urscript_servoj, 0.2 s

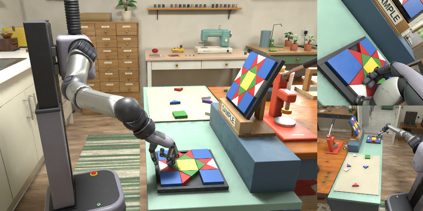R joints 137 113 64 51 -87 -67 -49, 247 -704 838, 0 0 -100, 97 -25 0, 24, tips 12 19 104, 20 55 106, 5 57 105, -9 36 47. Torso joints 703. Base. Camera 27 -1321 1269, 30 89 -36, 95 -32 0
servoj([2.3860, 1.9710, 1.1198, 0.8870, -1.5210, -1.1763, -0.8564])
rq_move(178)
set_thumb([0.012, 0.019, 0.104])
set_index([0.020, 0.055, 0.106])
set_middle([0.005, 0.057, 0.105])
set_ring([-0.009, 0.036, 0.047])
set_torso([0.703])
set_base([0.000, 0.000, 0.0000])

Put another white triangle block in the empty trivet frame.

rq_move(142)
set_thumb([0.012, 0.015, 0.104])
set_index([0.020, 0.064, 0.106])
set_middle([0.005, 0.063, 0.105])
set_ring([-0.009, 0.035, 0.051])
